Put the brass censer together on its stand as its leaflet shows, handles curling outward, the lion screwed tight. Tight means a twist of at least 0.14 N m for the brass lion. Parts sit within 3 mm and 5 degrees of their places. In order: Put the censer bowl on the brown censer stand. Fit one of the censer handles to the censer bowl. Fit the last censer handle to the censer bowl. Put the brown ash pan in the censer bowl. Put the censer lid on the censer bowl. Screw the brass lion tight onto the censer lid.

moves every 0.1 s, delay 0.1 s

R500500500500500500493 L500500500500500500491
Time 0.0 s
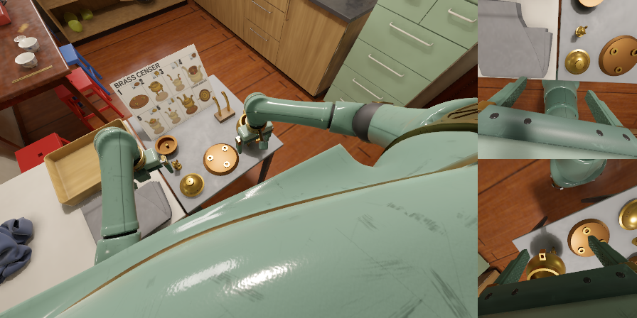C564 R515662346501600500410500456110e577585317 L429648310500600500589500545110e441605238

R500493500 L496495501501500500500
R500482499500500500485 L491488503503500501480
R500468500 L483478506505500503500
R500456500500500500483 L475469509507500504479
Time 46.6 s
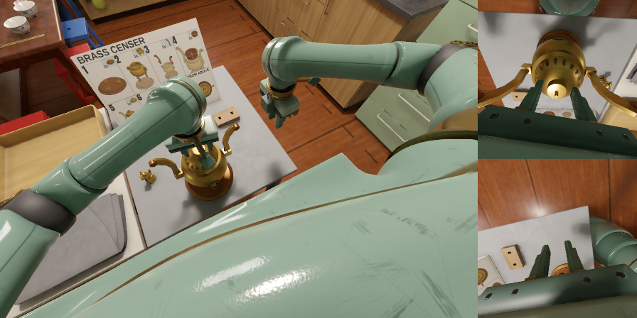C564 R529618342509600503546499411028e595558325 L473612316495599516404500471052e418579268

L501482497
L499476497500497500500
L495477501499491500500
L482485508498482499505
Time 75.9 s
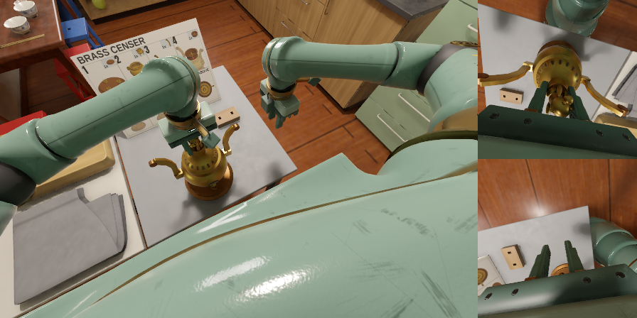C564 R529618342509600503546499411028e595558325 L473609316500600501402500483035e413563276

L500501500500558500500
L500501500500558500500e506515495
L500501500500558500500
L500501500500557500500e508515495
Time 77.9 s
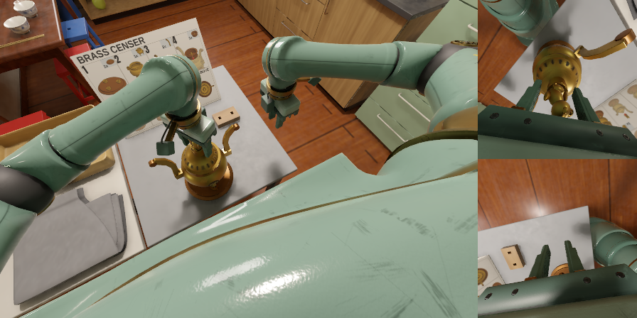C564 R529618342509600503546499411028e595558325 L473609316499600501405499531058e415566275

L500499499500442500500
L500498500500442500500e495486504
L500497500500441500500
L500498499500443500500
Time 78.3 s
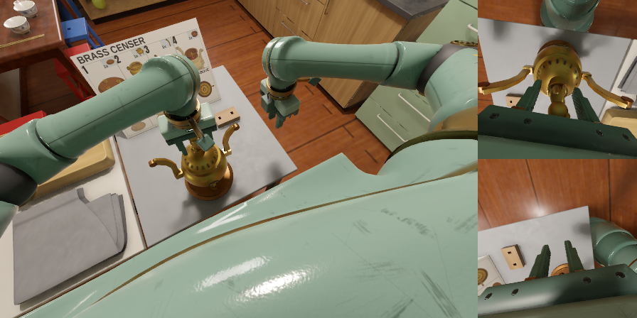C564 R529618342509600503546499411028e595558325 L473608316499600501417500444058e412560277

L500498499500443500500e496487504
L500497500500443500500
L500497500500442500500
L500498499500442499500e498486503
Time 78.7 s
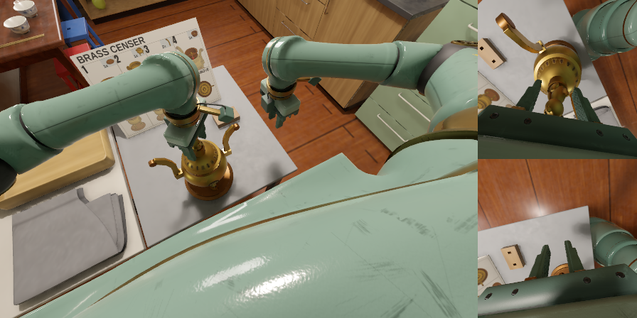C564 R529618342509600503546499411028e595558325 L473607316499600501492501400058e411553279

L500498499500442499500
L500497500500443500500
L500497500499442500500
L500497499499441500500e498485502
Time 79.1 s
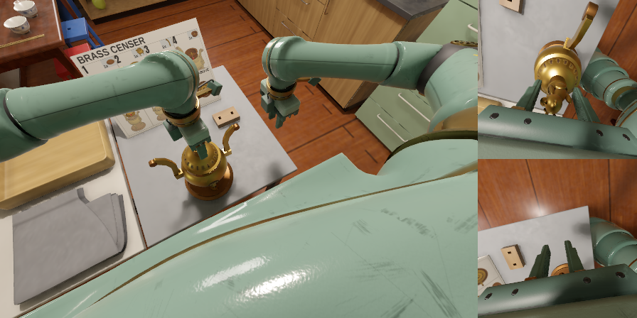C564 R529618342509600503546499411028e595558325 L473606316499600501573501431058e410545280

L500497499500442500500
L500497499500445500500
L500497500500449500500
L501498500500459500500
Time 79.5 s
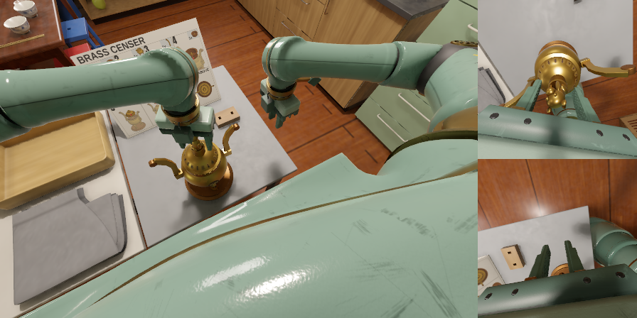C564 R529618342509600503546499411028e595558325 L473605316499600501600501509058e411538281

L500499500500476500500e500497500
L500500499500493499460
L500500499500499499460
L500500499500500500460
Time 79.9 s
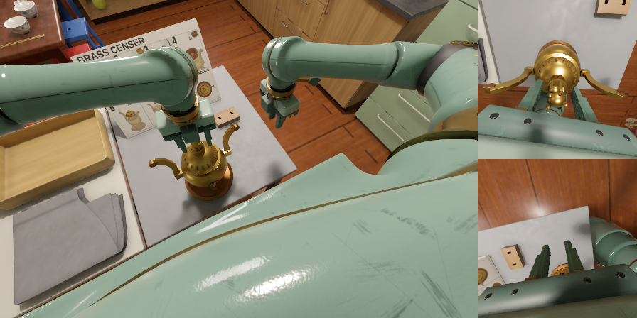C564 R529618342509600503546499411028e595558325 L473605316500600501595500530034e410538281

L500500500500501500490
L500500500500501500490
L500500500501500500490
hold
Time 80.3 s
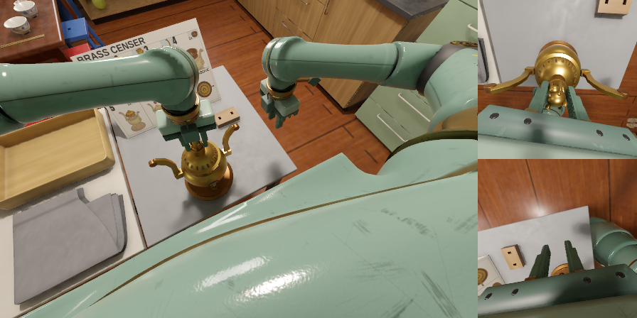C564 R529618342509600503546499411028e595558325 L473605316498600501595501530034e411537282

L500500499500500499500
hold
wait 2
L500501500500521499500
L500502500500542499500
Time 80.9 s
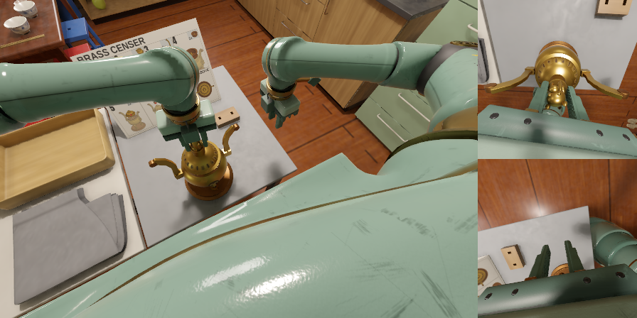C564 R529618342509600503546499411028e595558325 L473605316498600501597501525034e411538282

L500503500500549499500
L500504500500550499500
L500504500500549499500
L500505499500549499500e499520496
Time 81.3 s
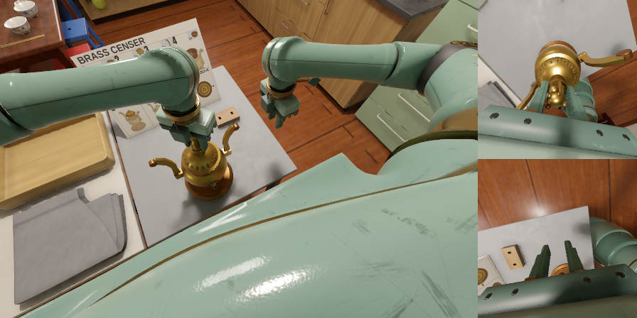C564 R529618342509600503546499411028e595559325 L473605316499600501588501453034e410544281

L500506499500549500500e500521496
L500507499499549500500
L500508500499549500500
L500508500499549500500
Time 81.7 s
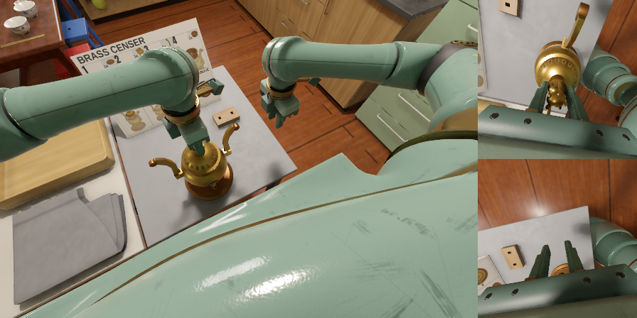C564 R529618342509600503546499411028e595558326 L473605316499600501532501405034e410550280

L500509500500549500500
L500510500500549500500e503521495
L500510500500550500500e504522494
L500510500500549500500e504520495
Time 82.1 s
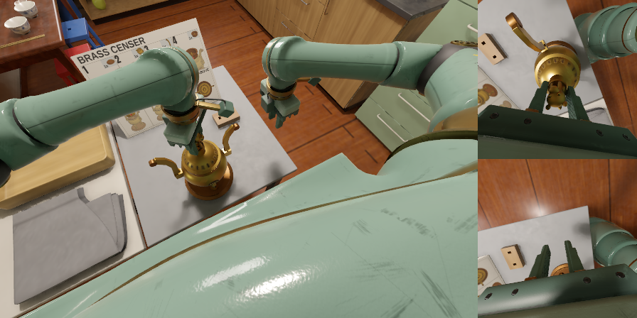C564 R529618342509600503546499411028e595558326 L473605316500600501459501409034e411555278

L500510500500549500500e504519495
L500510500500550500500e504519494
L500510500500550500500e505519494
L500510501500546500500e505519494
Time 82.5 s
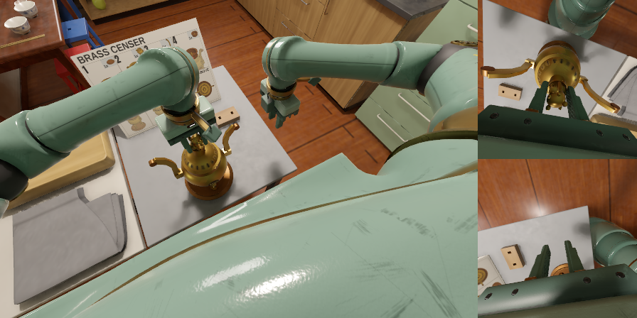C564 R529618342509600503546499411028e595558326 L473605316499600501408500462034e412560277

L500510501500529500500
L500510501499510500500
hold
hold
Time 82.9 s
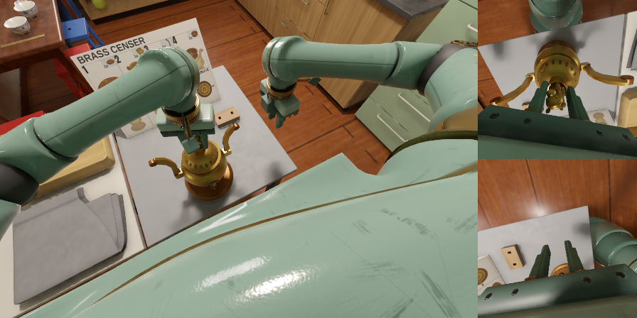C564 R529618342509600503546499411028e595558326 L473605316499600501400499495034e413562277

L500506500
L500503499500503500500
L500503498500507500500
L500502497500512500500
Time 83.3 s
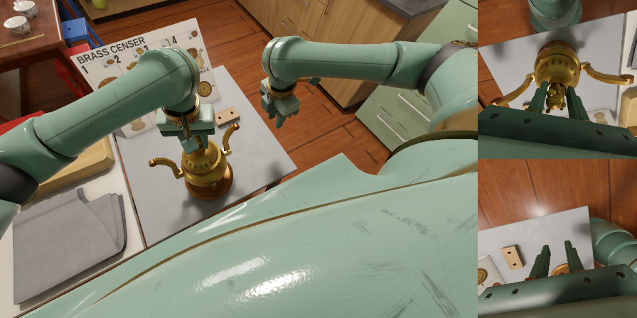C564 R529618342509600503546499411028e595558325 L473605315499600501400499499034e413562276

L500502497500514500500
L499502498500513500500
L499502499500508500500
hold
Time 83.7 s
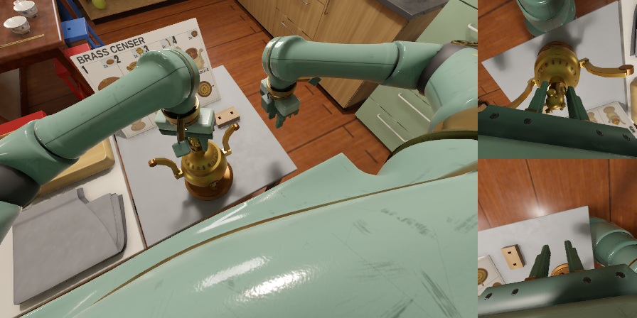C564 R529618342509600503546499411028e595558325 L473605315499600501401499516034e413563276

hold
L500502499500501500523
hold
hold
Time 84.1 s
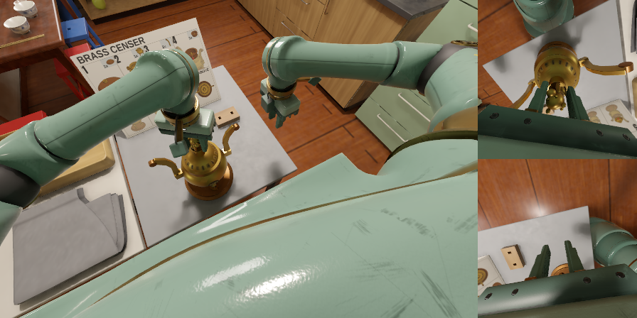C564 R529618342509600503546499411028e595558325 L473606314499600501401499517058e413563275

hold
L501494500
L501484500
L500472500
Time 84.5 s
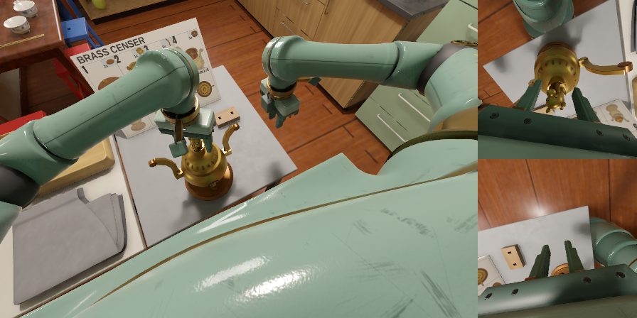C564 R529618342509600503546499411028e595558325 L473603314499600501401499517057e413561276

L500461500
L496460497499497500500e493469506
L488467493499493500500e487474500
L476479487500489500500e475479491
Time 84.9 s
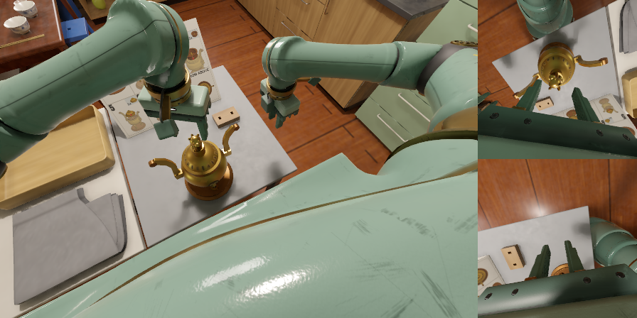C564 R529618342509600503546499411028e594558325 L470587313499600501401499512057e409548279

L462491480500486500500e462487479
L456498477499485500500e459494472
L457501478499486500500
L466502482499489500500
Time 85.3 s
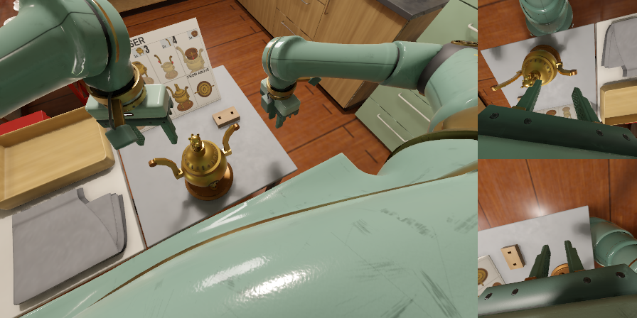C564 R529618342509600503546499411028e595558325 L453584305500600502400500490057e392544268

L476501487499492500500
L486501492499495500500
hold
hold
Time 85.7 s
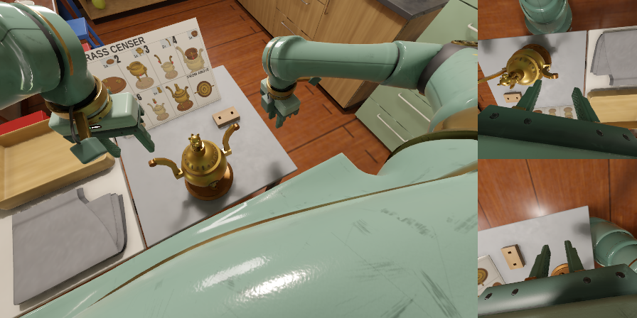C564 R529618342509600503546499411028e595558325 L446584301500600501402500482057e386543262

L500500500
hold
hold
hold
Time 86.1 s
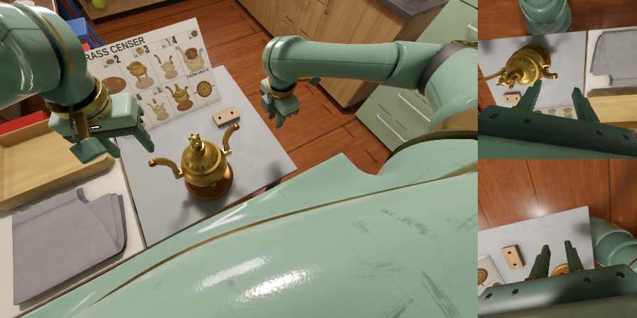C564 R529618342509600503546499411028e595558325 L446585301500600501402500483057e386543262

hold
L500500499
hold
hold
